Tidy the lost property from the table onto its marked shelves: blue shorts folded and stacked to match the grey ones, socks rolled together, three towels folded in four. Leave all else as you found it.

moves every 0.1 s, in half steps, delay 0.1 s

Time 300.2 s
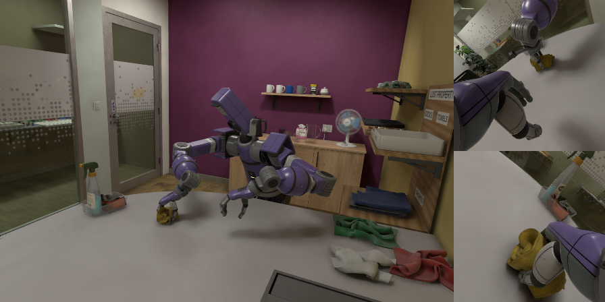C513 R437650543500600500402500518032t515523624i521570626m504570625r487568622e443587610 L511626511483598502597517485047t515484625i521422626m504422626r488421621e608597533

Rt500493500
hold
Rm500501500r500501500
Rt500502500i500499500m500499500r500499500
Rt500505500r500494500
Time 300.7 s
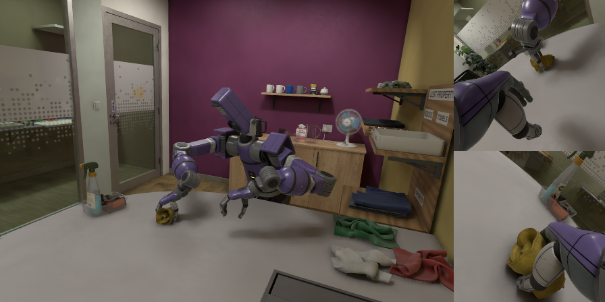C513 R437650543500600500402500518049t515514624i521578625m504578625r487579621e443587610 L511626511483598502597517485047t515484625i521422626m504422626r488421621e608597533

Rt500510499i500496500m500498500
Rt501515498i500493499m500497499
Rt501513498i500492499m500496499r500497500
Rt501511498i500493499m500495499r500496500
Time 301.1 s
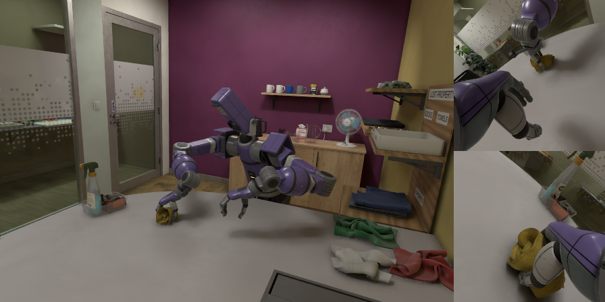C513 R437650543500600500402500518033t516526623i521573625m504576625r487574621e443587610 L511626511483598502597517485047t515484625i521422626m504422626r488421621e608597533

Rt500505499m500496500r500496500
Rt500502500m500496500r500496500
Ri500498500r500496500
Rt500502500i500497500m500497500
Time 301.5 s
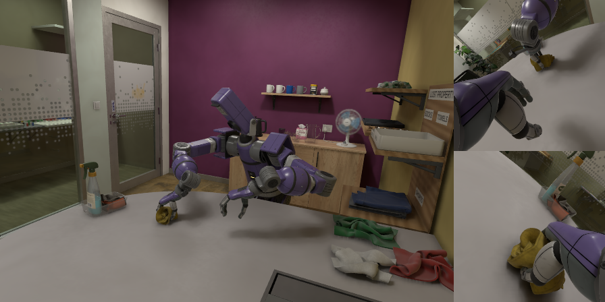C513 R437650543500600500402500518023t516532623i521569624m504571624r487569621e443587610 L511626511483598502597517485047t515484625i521422626m504422626r488421621e608597533

Rr500497500
Rt500509498i500494499m500496500
Rt501511497i500493499m500496500r500498500
R500500500t502518494i499489498m500494499r500498500
Rt501514495m500494498r500497500
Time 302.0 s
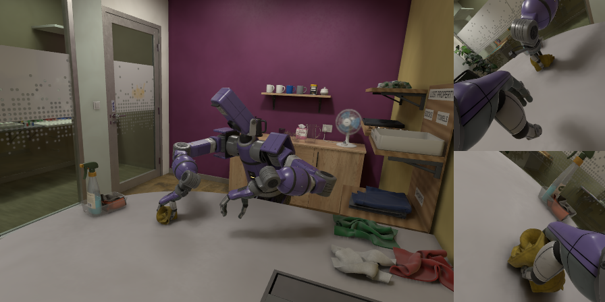C513 R437650543500600500402500518015t516536622i521565624m504567624r487566621e443587610 L511626511483598502597517485047t515484625i521422626m504422626r488421621e608597533

Rt500509497m500496499r500496500
Rt500504500i500494499r500496500
Rt500500501i500496499m500499500
Rt500499501i500497500m500500501r500497500
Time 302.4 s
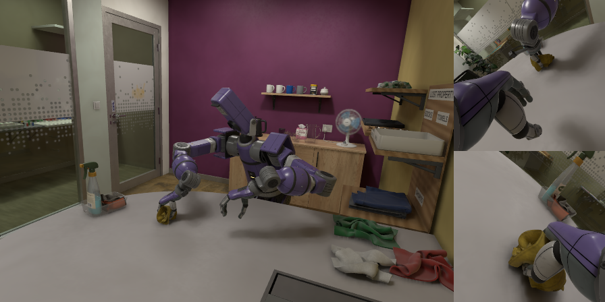C513 R437650543500600500402500518009t516539622i520563625m504563624r487563622e443587610 L511626511483598502597517485047t515484625i521422626m504422626r488421621e608597533

R500492500t500498501i500498500r500497500
R502478499501496502500t499498501i500499500
R502468499501494504500r500498500
R502466499501494504500m500499500r500498500
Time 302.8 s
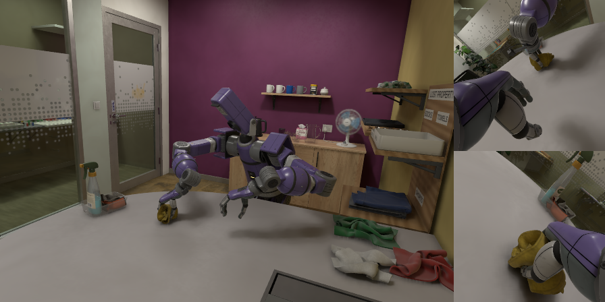C513 R437647543499600500401499516014t516534624i521563625m504564625r487560622e442586610 L511626511483598502597517485047t515484625i521422626m504422626r488421621e608597533

R502466499499494503500t499500500
R503468501499494503500
R501468502501496504500
R502466499501494504500e500474500
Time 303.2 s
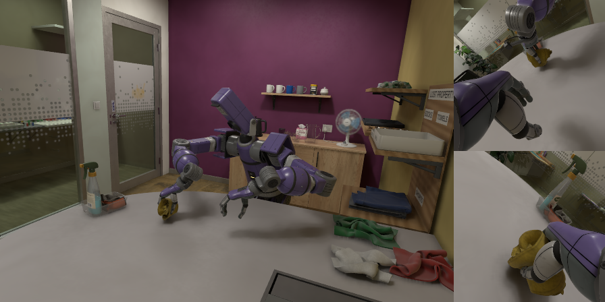C513 R438640543496600500401496512014t515533624i521563625m504563625r487559622e441583611 L511626511483598502597517485047t515484625i521422626m504422626r488421621e608597533

R502476499t500499500
hold
hold
Rt500501500
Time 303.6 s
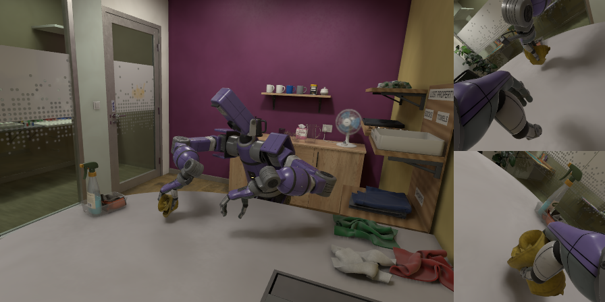C513 R438636543495600500401495510016t515532624i521563625m504563625r487559622e441579611 L511626511483598502597517485047t515484625i521422626m504422626r488421621e608597532

hold
hold
hold
hold
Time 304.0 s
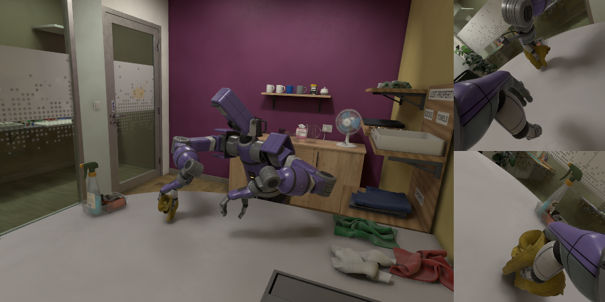C513 R438636543495600500401495510016t515532624i521563625m504563625r487559622e441579611 L511626511483598502597517485047t515484625i521422626m504422626r488421621e608597532

hold
hold
hold
hold
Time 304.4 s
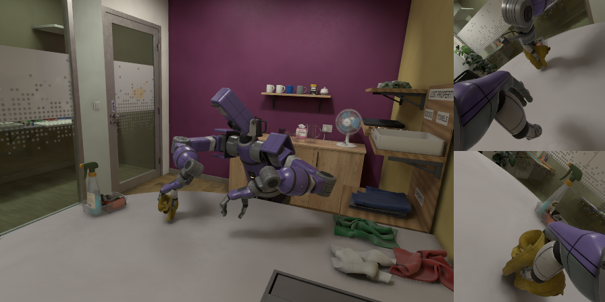C513 R438636543495600500401495510016t515532624i521563625m504563625r487559622e441579611 L511626511483598502597517485047t515484625i521422626m504422626r488421621e608597532

hold
hold
hold
hold
